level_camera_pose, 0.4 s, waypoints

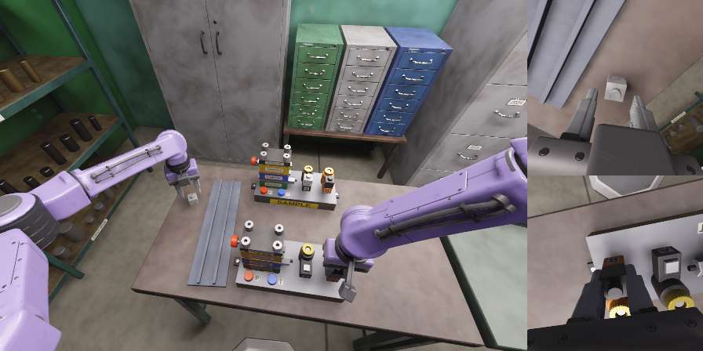R 182 572 194, 0 100 1, -99 0 15, 29. L -256 605 473, 0 100 0, -93 0 -36, 46. Base. Camera 670, 0 74 67, 100 0 0
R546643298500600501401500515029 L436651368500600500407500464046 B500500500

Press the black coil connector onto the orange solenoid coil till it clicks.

R546643299501600500401501515019 L436654368
